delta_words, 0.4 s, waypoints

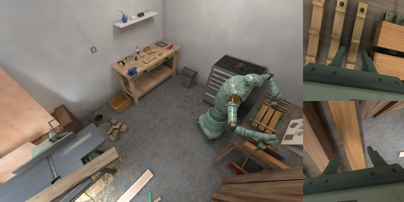R 958 1306 450, 0 100 0, -72 0 -69, 75. L 1482 1384 970, 25 93 -27, -73 0 -68, 46. Base. Camera 2236, -6 75 66, 100 8 0

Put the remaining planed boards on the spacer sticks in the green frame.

R right 0 L left 1 down 14 tipaway 0 B500500500
